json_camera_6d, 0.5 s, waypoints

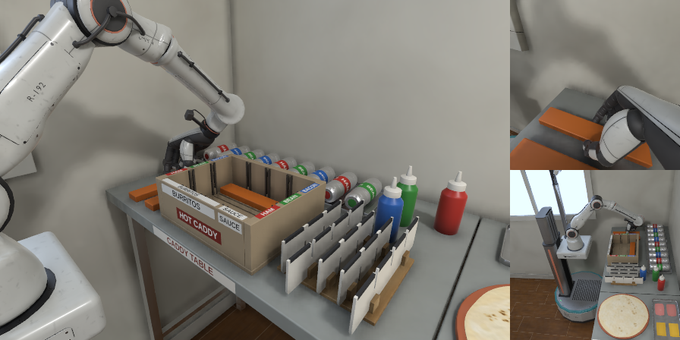R -263 32 928, -28 96 4, -73 -24 64, 22, tips 22 35 176, 22 96 178, 9 61 101, -14 57 90, -30 56 81. Base. Camera 1263, -1 -93 -36
{"arm": {"position": [-0.263, 0.032, 0.928], "rotation": [-0.625, -0.148, -0.766, -0.728, -0.242, 0.641], "gripper": 0.022, "thumb": [0.022, 0.035, 0.176], "index": [0.022, 0.096, 0.178], "middle": [0.009, 0.061, 0.101], "ring": [-0.014, 0.057, 0.090], "little": [-0.030, 0.056, 0.081]}, "base": [0.000, 0.000, 0.000]}

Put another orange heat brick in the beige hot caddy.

{"arm": {"position": [-0.253, -0.032, 0.890], "rotation": [-0.679, -0.168, -0.715, -0.668, -0.262, 0.697], "gripper": 0.007, "thumb": [0.024, 0.063, 0.169], "index": [0.026, 0.069, 0.170], "middle": [0.009, 0.061, 0.093], "ring": [-0.014, 0.058, 0.082], "little": [-0.030, 0.058, 0.075]}, "base": [0.000, 0.000, 0.000]}
